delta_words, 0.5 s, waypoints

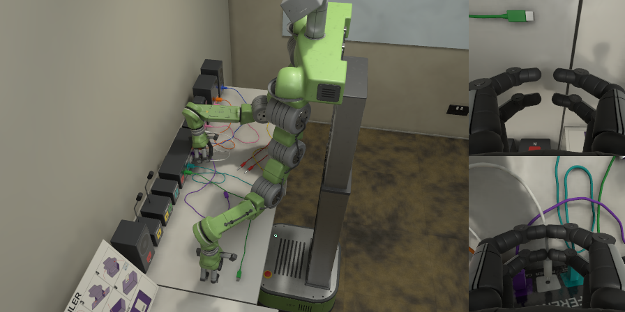R -185 1352 1369, 17 96 -23, -23 -19 -96, 0, tips 19 -5 129, 18 5 129, -18 8 131, -18 -7 132. L -129 1323 769, 0 100 0, -23 0 -97, 13, tips 19 15 130, 18 -15 131, -18 -15 130, -18 15 131. Base. Camera 2249, -3 70 72, 100 4 0

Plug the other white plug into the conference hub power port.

R left 15 down 5 away 3t500513490i500479483m500474479r500526479 L left 1 open 1t500500500i500500500m500500500r500500500 B500500500
